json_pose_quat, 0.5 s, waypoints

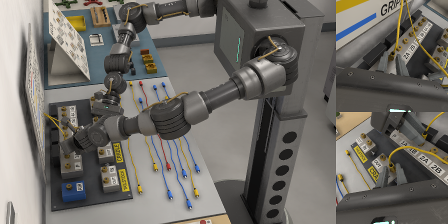R 622 27 71, 39 65 -65, 86 -51 0, 21. L 747 51 71, 38 -68 -63, -87 -49 0, 21. Base. Camera 686 1341 1135, -19 -78 -59, -97 23 1
{"right": {"position": [0.622, 0.027, 0.071], "rotation": [0.206, -0.789, -0.450, -0.364], "gripper": 0.021}, "left": {"position": [0.747, 0.051, 0.071], "rotation": [0.219, 0.780, -0.453, 0.372], "gripper": 0.021}, "base": [0.000, 0.000, 0.000]}

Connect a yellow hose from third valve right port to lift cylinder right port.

{"right": {"position": [0.597, -0.040, 0.200], "rotation": [0.117, -0.807, -0.524, -0.245]}, "left": {"position": [0.705, 0.097, 0.197], "rotation": [0.126, 0.799, -0.529, 0.257]}}
